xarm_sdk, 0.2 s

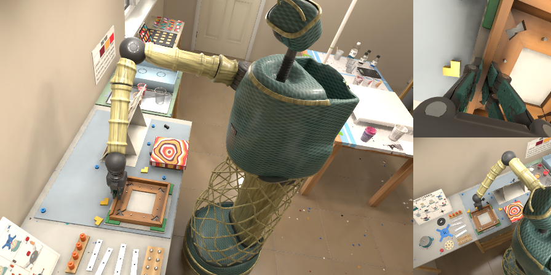R 699 -50 869, 0 -1 -100, -91 41 -1, 11. Base. Camera 761 792 2067, -35 -64 -68, -93 34 16
arm.set_servo_cartesian([699.5, -50.2, 868.6, -179.7, -0.2, -114.4])
arm.set_gripper_position(86)
base.move(0.0, 0.0, 0.0)

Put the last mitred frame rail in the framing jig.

arm.set_servo_cartesian([699.7, -50.4, 860.3, -179.7, -0.1, -114.9])
arm.set_gripper_position(0)
base.move(0.1, 0.0, 0.0)
